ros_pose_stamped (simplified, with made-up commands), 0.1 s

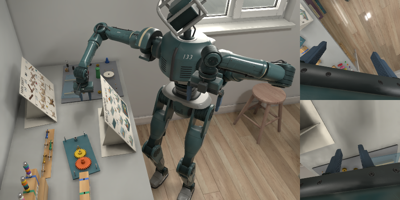R 309 -495 882, -11 -9 -99, 65 -76 -1, 40. L 358 260 1247, 0 0 -100, -4 100 0, 110. Base. Camera 1172 555 1932, -65 -43 -63, -57 82 2
right_pose: {position: {x: 0.3089, y: -0.4954, z: 0.8822}, orientation: {x: 0.936, y: 0.344, z: -0.069, w: 0.022}}
right_gripper: {position: 0.0398}
left_pose: {position: {x: 0.3581, y: 0.2598, z: 1.2470}, orientation: {x: -0.020, y: 1.000, z: 0.001, w: 0.000}}
left_gripper: {position: 0.1100}
base: {forward: 0.0000, left: 0.0000, turn_left: 0.000}

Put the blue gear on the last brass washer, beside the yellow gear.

right_pose: {position: {x: 0.2623, y: -0.5291, z: 0.8852}, orientation: {x: 0.938, y: 0.335, z: -0.082, w: 0.028}}
left_pose: {position: {x: 0.3581, y: 0.2599, z: 1.2470}, orientation: {x: -0.020, y: 1.000, z: 0.001, w: 0.000}}
base: {forward: 0.0000, left: -0.0001, turn_left: 0.000}
